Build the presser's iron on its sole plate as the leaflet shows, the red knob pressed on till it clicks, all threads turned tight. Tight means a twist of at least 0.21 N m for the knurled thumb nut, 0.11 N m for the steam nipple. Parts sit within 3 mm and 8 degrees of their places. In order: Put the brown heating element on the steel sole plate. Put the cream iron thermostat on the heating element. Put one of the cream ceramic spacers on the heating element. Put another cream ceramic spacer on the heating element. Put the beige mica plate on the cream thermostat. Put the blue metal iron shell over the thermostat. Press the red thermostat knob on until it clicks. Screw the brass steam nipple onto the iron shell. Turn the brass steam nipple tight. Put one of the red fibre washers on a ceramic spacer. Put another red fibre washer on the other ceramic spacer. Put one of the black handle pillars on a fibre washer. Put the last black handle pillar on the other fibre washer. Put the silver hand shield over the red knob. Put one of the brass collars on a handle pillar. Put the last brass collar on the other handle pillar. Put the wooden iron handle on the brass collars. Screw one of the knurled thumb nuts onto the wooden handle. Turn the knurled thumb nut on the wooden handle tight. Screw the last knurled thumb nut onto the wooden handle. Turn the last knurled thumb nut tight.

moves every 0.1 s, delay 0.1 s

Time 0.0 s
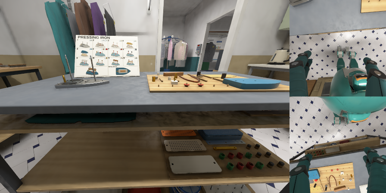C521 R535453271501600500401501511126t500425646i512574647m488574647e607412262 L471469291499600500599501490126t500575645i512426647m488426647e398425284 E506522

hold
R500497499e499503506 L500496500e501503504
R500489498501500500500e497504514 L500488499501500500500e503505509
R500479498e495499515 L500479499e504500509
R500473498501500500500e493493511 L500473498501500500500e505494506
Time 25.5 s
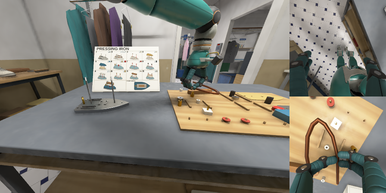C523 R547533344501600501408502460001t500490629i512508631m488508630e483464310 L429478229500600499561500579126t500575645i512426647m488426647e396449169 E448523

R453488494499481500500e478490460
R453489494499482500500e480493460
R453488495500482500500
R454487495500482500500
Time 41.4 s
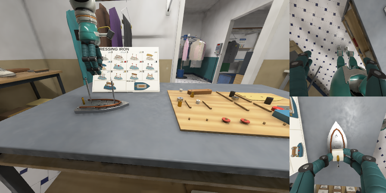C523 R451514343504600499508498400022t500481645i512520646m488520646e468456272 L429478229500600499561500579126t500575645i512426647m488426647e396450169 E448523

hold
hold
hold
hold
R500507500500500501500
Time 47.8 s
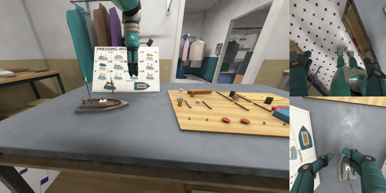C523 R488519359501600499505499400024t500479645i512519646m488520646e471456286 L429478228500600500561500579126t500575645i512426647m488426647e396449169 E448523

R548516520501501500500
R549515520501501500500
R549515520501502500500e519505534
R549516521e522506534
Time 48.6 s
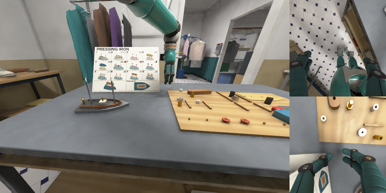C523 R533534379500600500500500400024t500479646i512519646m488520646e491464318 L429478228500600500561500579126t500575645i512426647m488426647e396450169 E448523

R546514519
R542513518500501500500
R532510514
R521507509501501500500
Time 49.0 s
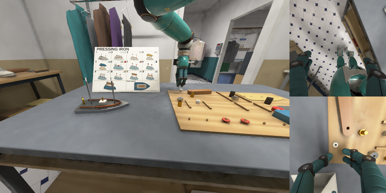C523 R550539386500600499499499400024t500479646i512519646m488520646e502468328 L429478228500600500561500579126t500575645i512426647m488426647e396450169 E448523

R510503504
hold
hold
hold
R498507499
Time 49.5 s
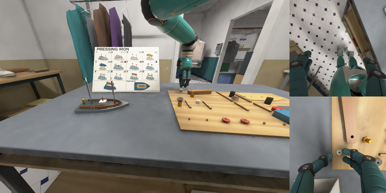C523 R553540387500600500498500400024t500479646i512519646m488520646e506469331 L429478228500600500561500579126t500575645i512426647m488426647e396450169 E448523

R497514498500501500500
R498517498
R499515500
R499509500
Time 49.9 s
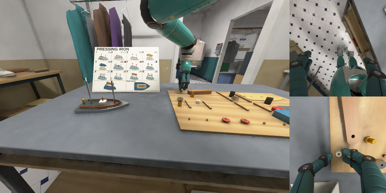C523 R553545387500600500497500400024t500479646i512519646m488520646e506472330 L429478228500600499561500579126t500575645i512426647m488426647e396450169 E448523

hold
hold
R500500500t500504500i500496500m500497500
Rt500505500m500496500
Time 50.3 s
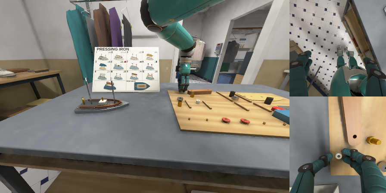C523 R552547387500600500497500400024t500479646i512519646m488520646e506473330 L429478228500600500561500579126t500575645i512426647m488426647e396450169 E448523

Rt500505500i500496500m500496500
Rt500505500i500496500m500496500
Rt500505500i500496500m500496500
Rt500505500i500496500m500496500
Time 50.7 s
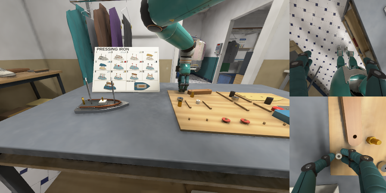C523 R553547387500600500497500400012t500485646i512514646m488515646e506473330 L429478228500600499561500579126t500575645i512426647m488426647e396450169 E448523

Rt500505500i500495500m500496500
Rt500501500i500500501m500496500
Ri500501500m500495500
Rt500504498i500497498m500499499
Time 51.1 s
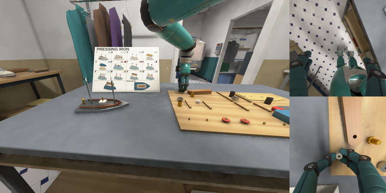C523 R553547387500600500497500400007t500488646i512513647m488512647e506473330 L429478228500600499561500579126t500575645i512426647m488426647e396450169 E448523

Rt500508496i500493497m500497498
Rt500510496m500496498
Rm500495498
Rt500507497
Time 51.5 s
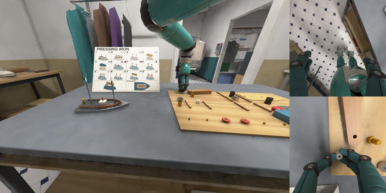C523 R553547387500600500497500400005t500490645i512512646m488512646e506473330 L429478228500600499561500579126t500575645i512426647m488426647e396450169 E448523

Rm500494498
hold
hold
R500492500
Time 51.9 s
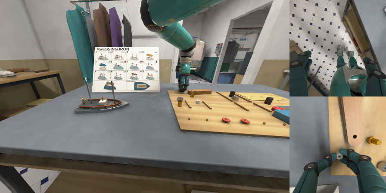C523 R553547387500600500497500400005t500490645i512512646m488511646e506473330 L429478228500600499561500579126t500575645i512426647m488426647e396450169 E448523

R498483499
R488475495
R476473489499499500500
R464477484
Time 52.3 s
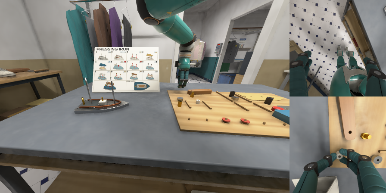C523 R549539385500600500498500400005t500490645i512512646m488511646e504469329 L429478228500600499561500579126t500575645i512426647m488426647e396450169 E448523

R456483480499498500500
R452485478499498500500
R453486478499498500500
R453486479498498500500
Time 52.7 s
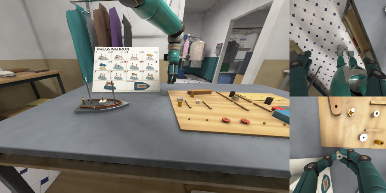C523 R528531375500600499501499400005t500490645i512512646m488511646e487462314 L429478228500600499561500579126t500575645i512426647m488426647e396450169 E448523

R452486479e476487468
R452486478499499501500
R453486478499498501500
R453486479498498500500
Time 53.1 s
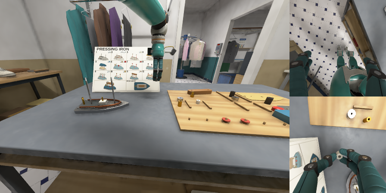C523 R507525366499600498503498400005t500490645i512512646m488511646e477457299 L429478228500600499561500579126t500575645i512426647m488426647e396449169 E448523

R452485479498498500500
R452485478
R453486478499498501500
R452488479
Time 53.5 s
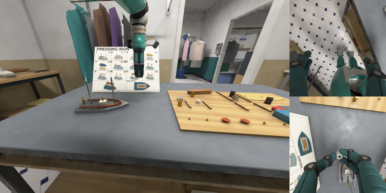C523 R489519357499600496505496400005t500490645i512512646m488511646e472455288 L429478228500600499561500579126t500575645i512426647m488426647e396449169 E448523

R452489479499498500500
R454491479499498500500
R458493481
R468497486499499501500
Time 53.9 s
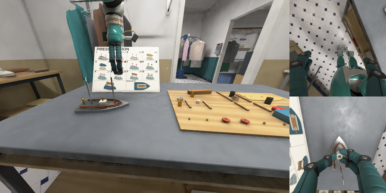C523 R468515348499600495508495400005t500490645i512512646m488511646e469455277 L429478228500600499561500579126t500575645i512426647m488426647e396449169 E448523

R479499490
R489499495
hold
hold
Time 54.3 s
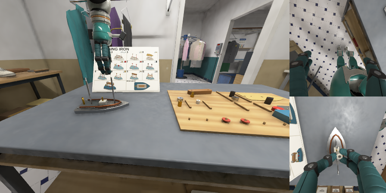C523 R460514344499600495508495400005t500490645i512512646m488511646e468455273 L429478228500600499561500579126t500575645i512426647m488426647e396449169 E448523

hold
R502501501e501496501
R503502502
R504502502499500499500
R504503502
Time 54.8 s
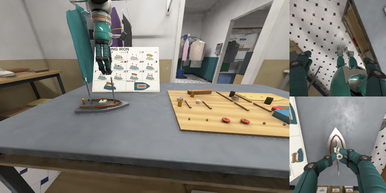C523 R461514345499600495508495400005t500490645i512512646m488511646e468454273 L429478228500600500561500579126t500575645i512426647m488426647e396449169 E448523

R504502502
R504502502
R503503502
R502504501t500506498m500493497
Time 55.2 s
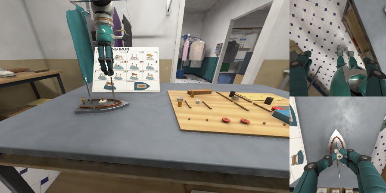C523 R463515345500600494508494401005t500490645i512512646m488511646e469455275 L429478228500600499561500579126t500575645i512426647m488426647e396450169 E448523

R501505500
R500506500
R500506500
R500505500
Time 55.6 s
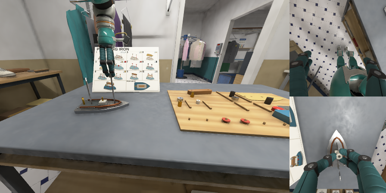C523 R463517346500600494508494401005t500489645i512512646m488511646e468456275 L429478228500600499561500579126t500575645i512426647m488426647e396450169 E448523

R500503500
hold
hold
R500509500
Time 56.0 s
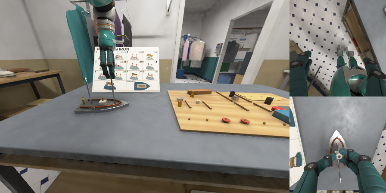C523 R463519346500600494508494401005t500489645i512512646m488511646e468457275 L429478228500600499561500579126t500575645i512426647m488426647e396450169 E448523

R500519500
R500528500
R500533500
R500536500
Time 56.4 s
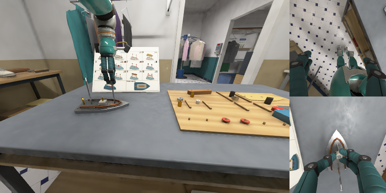C523 R463526346500600494508494401005t500489645i512512646m488511646e468460275 L429478228500600499561500579126t500575645i512426647m488426647e396450169 E448523

R500535500
R500530500
R500522500t500505498i500496499m500496498
R499511500t500502500i500499500m500499500
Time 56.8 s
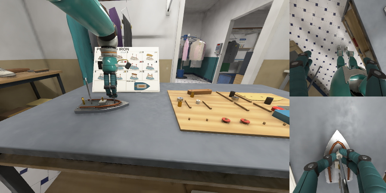C523 R464542346500600494508494401005t500489645i512512646m488511646e468469276 L429478228500600499561500579126t500575645i512426647m488426647e396450169 E448523

R500504500t500499500i500501500m500501500
Rt500498500i500502500m500502500
Rt500497500i500503500m500503500
Rt500496500i500504500m500504500
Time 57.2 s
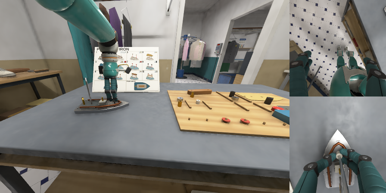C523 R463544346500600494508494401008t500488646i512513647m488512646e468470276 L429478228500600500561500579126t500575645i512426647m488426647e396450169 E448523

hold
Rt500496500
hold
hold
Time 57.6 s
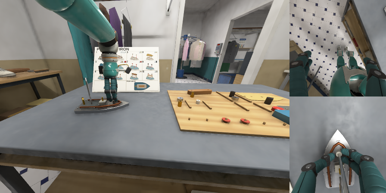C523 R463544346500600494508494401016t500483646i512517647m488516646e468470276 L429478228500600499561500579126t500575645i512426647m488426647e396450169 E448523

hold
hold
R500492500
R500482500t500497500i500503500m500504501
R500470501
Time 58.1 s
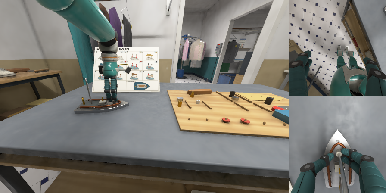C523 R463543346500600494508494401018t500482646i512517647m488516646e468469276 L429478229500600499561500579126t500575645i512426647m488426647e396450169 E448523

R500460500m500503500e500476499
R500452500
R502451500
R513461500500501499500
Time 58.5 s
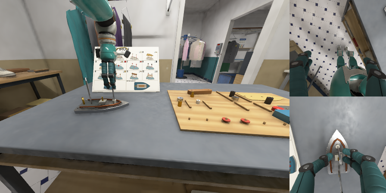C523 R463526346499600494508494401023t500479646i512520647m488519647e468460275 L429478228500600499561500579126t500575645i512426647m488426647e396450169 E448523

R526475500500503499500
R538494501500504500500
R546508501500505500500
R550515500501506499500
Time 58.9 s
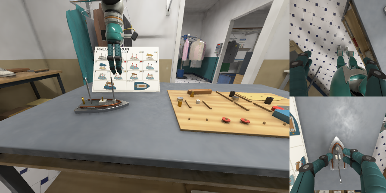C523 R476515346499600494504494400024t500479646i512520647m488520646e469454275 L429478228500600500561500579126t500575645i512426647m488426647e396449169 E448523

R550515500501506499500
R550515501501505500500e504501515
R550515501501505500500
R550515500501506499500
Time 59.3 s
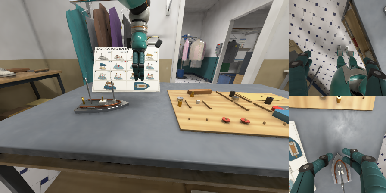C523 R498522346499600496495496400024t500479646i512520647m488520646e470455281 L429478228500600500561500579126t500575645i512426647m488426647e396449169 E448523

R550516500500506499500
R550514501501505499500
R550514501501505499500
R550515500501506499500
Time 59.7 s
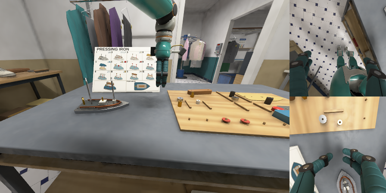C523 R520528347499600497487497401024t500479646i512520647m488520646e474459293 L429478229500600500561500579126t500575645i512426647m488426647e396450169 E448523

R550515500501506500500
R550515500501506500500e520507536
R549515500501506499500e523507536
R546514500501505499500e524510533
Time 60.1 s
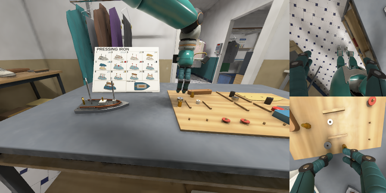C523 R539534347499600498479498402024t500479646i512520647m488520646e480462305 L429478229500600500561500579126t500575645i512426647m488426647e396450169 E448523

R542512501501504499500
R532509500501504500500
R521506500
R510503500
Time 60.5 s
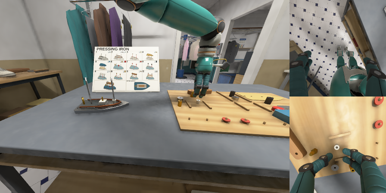C523 R558539347499600500472500404024t500479646i512520647m488520646e491466319 L429478228500600500561500579126t500575645i512426647m488426647e396449169 E448523

hold
hold
hold
R498507501500501499500
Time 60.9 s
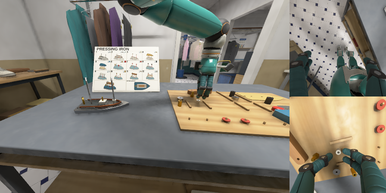C523 R559540347500600500472500404024t500479646i512520647m488520646e492466320 L429478228500600499561500579126t500575645i512426647m488426647e396449169 E448523

R497514502
R498517501
R499515500
R500509500
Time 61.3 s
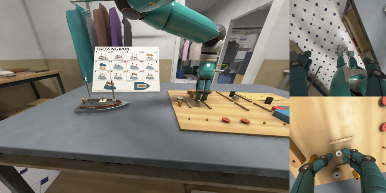C523 R559545348501600500471500404024t500479646i512520647m488520646e491469319 L429478229500600499561500579126t500575645i512426647m488426647e396449169 E448523

hold
hold
R500500500t500505500i500495500m500496500
Rt500506500i500494500m500495500
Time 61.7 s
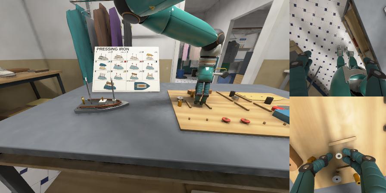C523 R559547348501600500471500404022t500480646i512519647m488519646e491471319 L429478228500600500561500579126t500575645i512426647m488426647e396449169 E448523

Rt500506499
Rt500506499i500494499m500495500
Rt500506500i500494500m500495500
Ri500495500m500495500
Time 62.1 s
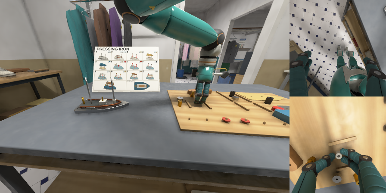C523 R559547348501600500471500404010t500487645i512513647m488514647e491471319 L429478228500600499561500579126t500575645i512426647m488426647e396449169 E448523

Rt500499500i500499500m500495500
Rt500502499i500498499m500499500
Rt500507497i500495498m500497498
Rt500511495i500493497m500495497
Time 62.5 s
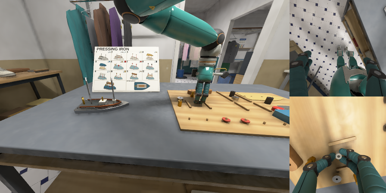C523 R559547348501600500471500404007t500487646i512511647m488511647e491471319 L429478228500600499561500579126t500575645i512426647m488426647e396449169 E448523

Rt500509497
hold
hold
R500492500
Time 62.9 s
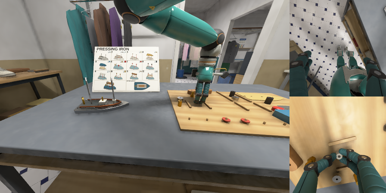C523 R559547348501600500471500404004t500489645i512511647m488511646e491471319 L429478228500600499561500579126t500575645i512426647m488426647e396449169 E448523

R498483500
R488476499500499500500
R475473499500498500500
R461476499499497500500
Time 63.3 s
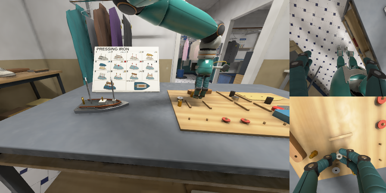C523 R555539347500600500472500404004t500489646i512511647m488511646e489467317 L429478228500600499561500579126t500575645i512426647m488426647e396449169 E448523

R452482498499496500500
R449485498499495500500
R449486498499495500500
R448486498499495500500
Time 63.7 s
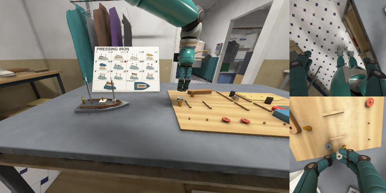C523 R535531347501600499478499402004t500489646i512511647m488511646e478461303 L429478228500600499561500579126t500575645i512426647m488426647e396449169 E448523

R448485498499495500500e484490463
R448485498499496500500e488490466
R448486498499496500500
R449486498499495500500
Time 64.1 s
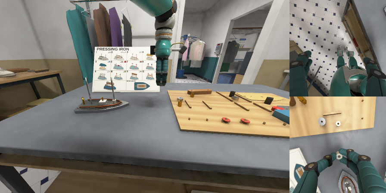C523 R512525346501600498485498401004t500489646i512511647m488511646e471457286 L429478228500600499561500579126t500575645i512426647m488426647e396449169 E448523

R449486498499495500500
R448485498499495500500
R449486499499495500500
R448487499499496500500
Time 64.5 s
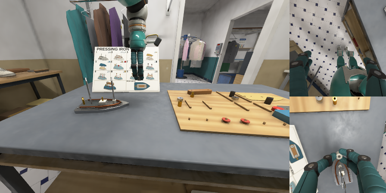C523 R489519344502600497492497400004t500489646i512511647m488511646e468456275 L429478228500600499561500579126t500575645i512426647m488426647e396450169 E448523

R448489498499496500500
R448491498500495501500t500508496i500493497m500494498
R447494498500495501500t500510496i500492497m500493498e500497499
R447497498499495500500
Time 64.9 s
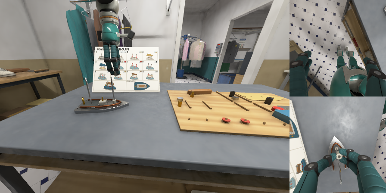C523 R467514344503600496499496400004t500490645i512511647m488511646e468456271 L429478228500600499561500579126t500575645i512426647m488426647e396449169 E448523

R447499498499495500500t500510496i500491497m500493497
R449501498499496500500m500492497
R454500499500496501500t500510495
R466500499500497501500i500491496
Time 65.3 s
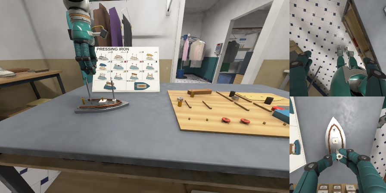C523 R442514342504600495507495400004t500490645i512511647m488511646e468457276 L429478228500600499561500579126t500575645i512426647m488426647e396449169 E448523

R477500500500498501500
R489500500
R497500500
hold
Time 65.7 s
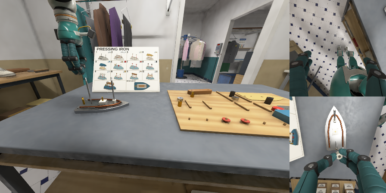C523 R436514342504600495508494401004t500490645i512511647m488511646e469457280 L429478228500600500561500579126t500575645i512426647m488426647e396449169 E448523

hold
R501501501
R503502502500500501500
R504502502
